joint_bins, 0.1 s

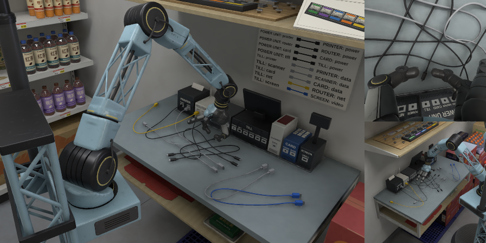R joints -34 38 -28 103 39 50 -120, 697 205 46, -4 20 -98, -24 95 20, 25, tips 0 -25 158, 30 125 157, 0 23 160, -30 125 157. Torso joints 456. Base. Camera -126 -818 851, 47 73 -49, 85 -53 2

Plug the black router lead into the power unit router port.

128 130 129 127 129 127 129 42 128 128 128 128 128 128 128 128 128 128 128 128 128 128 128 128
